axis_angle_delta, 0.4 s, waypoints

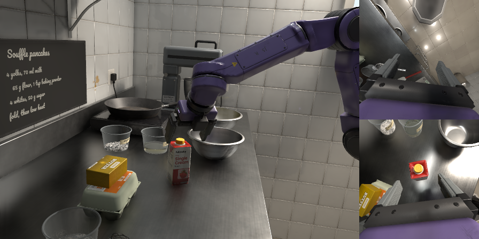R 426 -562 1062, -14 -53 -84, -97 26 0, 94. L 417 -76 1251, 0 0 -100, 0 100 0, 94. Camera 885 41 1320, -56 -78 -27, -82 57 6

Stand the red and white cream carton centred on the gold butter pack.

right position: -1.2 -4.3 -6.5; rotation: -0.65 -0.66 -0.36 0.3
left position: 0.0 0.0 0.0
